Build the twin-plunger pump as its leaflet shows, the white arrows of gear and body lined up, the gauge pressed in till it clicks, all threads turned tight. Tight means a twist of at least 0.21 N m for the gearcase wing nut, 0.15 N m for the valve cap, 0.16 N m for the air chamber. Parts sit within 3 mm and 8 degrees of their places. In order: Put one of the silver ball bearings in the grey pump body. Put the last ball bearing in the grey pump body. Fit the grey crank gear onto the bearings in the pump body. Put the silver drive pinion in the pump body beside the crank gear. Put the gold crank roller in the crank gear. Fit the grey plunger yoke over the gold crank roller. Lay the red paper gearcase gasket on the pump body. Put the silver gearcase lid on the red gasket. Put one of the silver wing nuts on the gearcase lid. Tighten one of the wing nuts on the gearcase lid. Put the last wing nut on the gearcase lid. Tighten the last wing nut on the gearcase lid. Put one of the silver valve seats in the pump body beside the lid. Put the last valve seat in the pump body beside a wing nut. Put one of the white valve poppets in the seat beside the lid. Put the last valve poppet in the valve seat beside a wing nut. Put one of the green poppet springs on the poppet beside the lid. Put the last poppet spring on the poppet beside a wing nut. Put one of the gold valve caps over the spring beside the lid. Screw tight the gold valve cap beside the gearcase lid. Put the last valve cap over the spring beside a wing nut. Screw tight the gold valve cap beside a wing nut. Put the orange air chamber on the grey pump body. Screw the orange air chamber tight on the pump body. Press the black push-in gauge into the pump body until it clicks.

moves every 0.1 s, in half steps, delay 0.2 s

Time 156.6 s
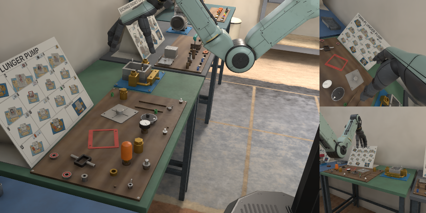C529 R481596527500600500400500502115t519487648i527625649m505626650r484626645e574597526

hold
B504500500
B515500500
B529500500
B540500500
B547500500
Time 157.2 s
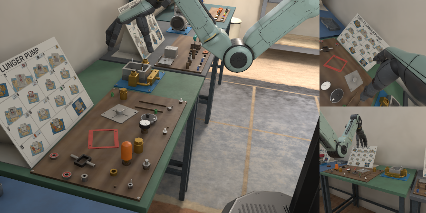C529 R476595527499600500400499502115t519487648i527625649m505626650r484626645e567597526

B548500500
B544500500
B536500500
B523500501
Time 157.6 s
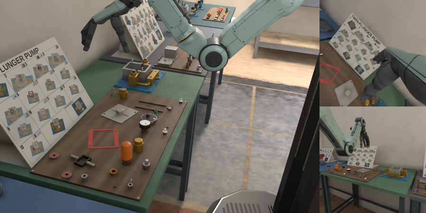C529 R454596527500600500400500502115t519487648i527625649m505626650r484626645e547597526

B509500501
hold
hold
hold
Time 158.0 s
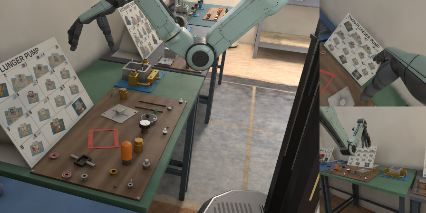C529 R448596527500600500400500501115t519487648i527625649m505626650r484626645e541597526

hold
hold
hold
hold
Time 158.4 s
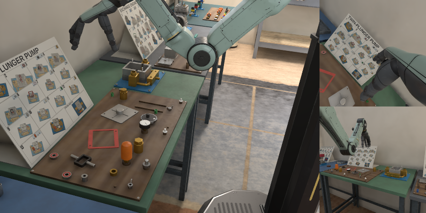C529 R448596527500600500400500501115t519487648i527625649m505626650r484626645e541597526

hold
hold
hold
R500510500e500510500
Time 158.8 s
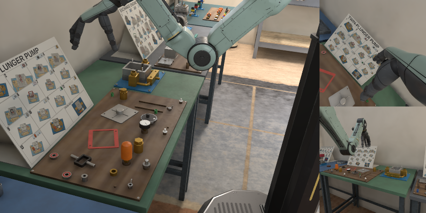C529 R449596527500600500400500501115t519487648i527625649m505626650r484626645e541597526

R502524499e500526500
R500540500e502540499
R498550501e504546500
R500552500e504546500
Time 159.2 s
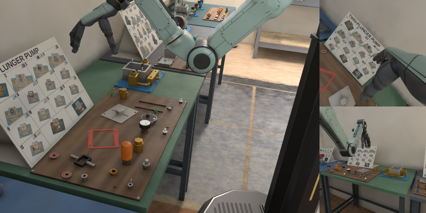C529 R449600527500600500400500501115t519487648i527625649m505626650r484626645e541600526

R502546499e502544499
R502542499e500542500
R500540500e500542500
R500538500e498540501
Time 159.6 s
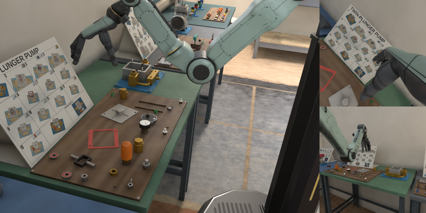C529 R449612527500600500400500501115t519487648i527625649m505626650r484626645e542612526

R500530500e494536500
R500516500e494524500
hold
hold
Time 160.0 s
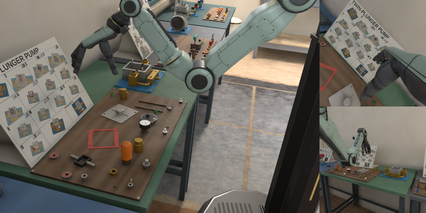C529 R448618527500600500400500501115t519487648i527625649m505626650r484626645e541620526

hold
hold
hold
Ri499500500m500497500
Ri497500500m500477497r500485501
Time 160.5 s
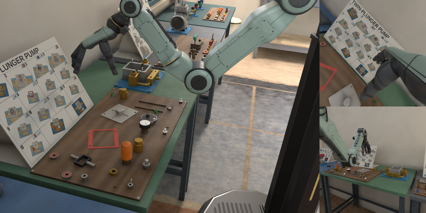C529 R448618527500600500400500501115t519487648i527625649m505626650r484626645e541619526

Ri494500500m501444479r500454492
Ri494500499m502434451r502428461
Rm502454447r503440441
Rm502483463r503471449
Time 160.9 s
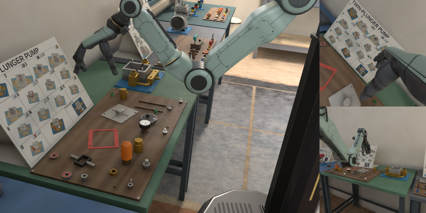C529 R448618527500600500400500501098t519487648i523625649m506583639r484593643e541619526

Ri499504499m501497485r501494474
Rm500499495r500499492
Rt500501500i499500500r500501494
R500494500t500504501i500494501m500500499
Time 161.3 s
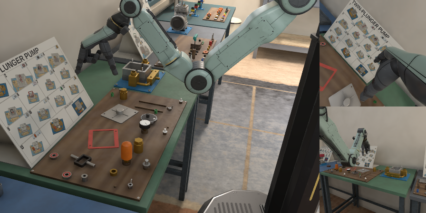C529 R448618527500600500400500501082t520487647i520624649m508553591r486547584e541620526

R500484500t500507501i500490501r500501497
R500480489t500509501i500489500
R499484475t500510500i500490500
R498494460500498500500t500511500i500490500
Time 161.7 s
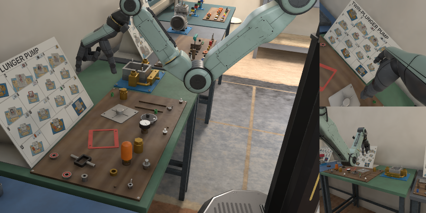C529 R448615526500600500400500501070t520494649i520613650m508552590r486549580e539618526

R496504450500494500500t500511500i500490500
R495512440500488500500t500511500i500489500
R495518436500482500500t500511500i500489500
R497522429500476500500t500511500i500489500
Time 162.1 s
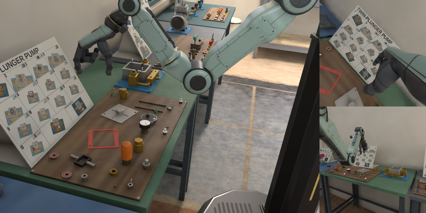C529 R447616516500600500400500497050t520508649i520600650m508552590r486549580e539618521

R495524423500472500500t500510500i500489500
R494526421500470500500t500510500i500489500
R496526420498468501500t500510500i501489500
R496528420498464501500t500510500i501489500
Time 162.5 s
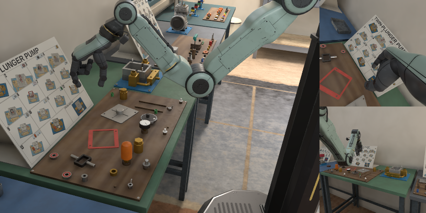C529 R446620501500600501402501479033t520519649i520588650m508552590r486549580e540619517

R494528421498462501500t500510500i500495500
R494526421498462501500t500510500i500495500
R494526421498462501500t500501500i500498500
R494526421498462501500t501508498i502487497m500500498r500500498
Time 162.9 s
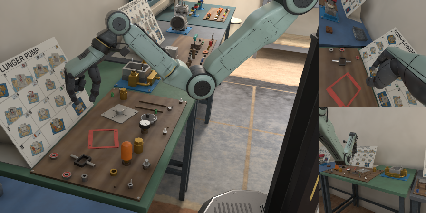C529 R445627482501600501413501450014t520532649i521578650m508552590r486549580e539617511

R494526421498464501500t500501500i500498500m500501500r500499500
R496528420498464501500t500504500m500500501
R494526421498466501500t499502501m500500501r500500501
R494526421498468501500t500509498i501491498m500499499r500501499
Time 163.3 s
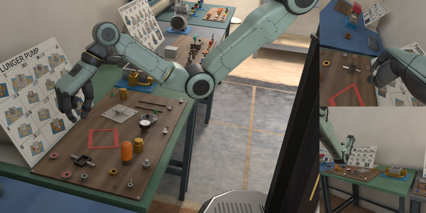C529 R444633464501600501431501428008t520536648i521572650m508553589r486548579e536614505

R493526424499470503500t500501500i500501500m500500499r500501500
R495528429498476501500i500502500m500500501
R495526436498480501500m500500501
R495524446499486503500
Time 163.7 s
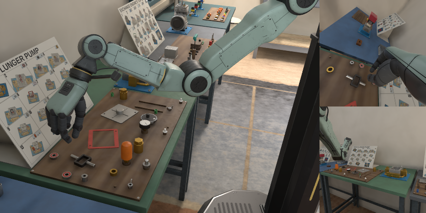C529 R443639447501600501448501414003t520540648i521572650m508553589r486549579e532608498

R496524455499490503500
R497524465
R499526475498498501500
R499524485
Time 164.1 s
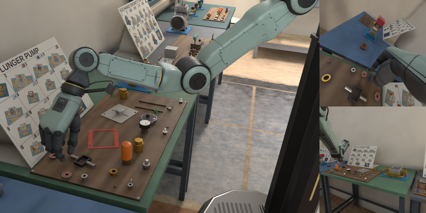C529 R442645437500600501456501410006t520538649i521574650m508552590r486549579e530604494

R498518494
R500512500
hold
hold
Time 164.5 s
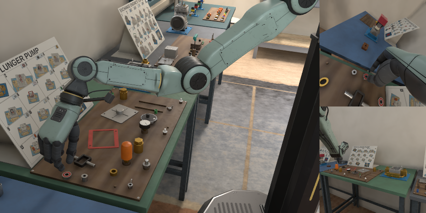C529 R442649435500600500456500410006t520538649i521574650m508552590r486549579e530603493

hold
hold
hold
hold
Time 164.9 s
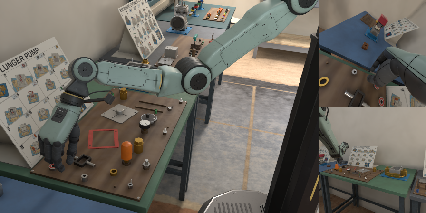C529 R442649435500600500456500410006t520538649i521574650m508552590r486549579e531604493

R500486500
R496474501500502500500
R482470513500506500500
R469478525500512500500
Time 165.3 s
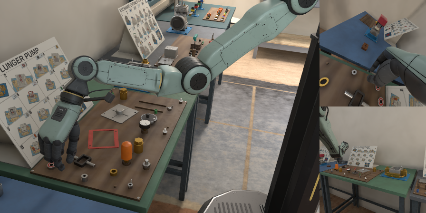C529 R441647435500600500455500411006t520538649i521574650m508552590r486549579e530603493

R455492534500516500500
R450508538500518500500
R457520533500516500500
R471528524500512500500
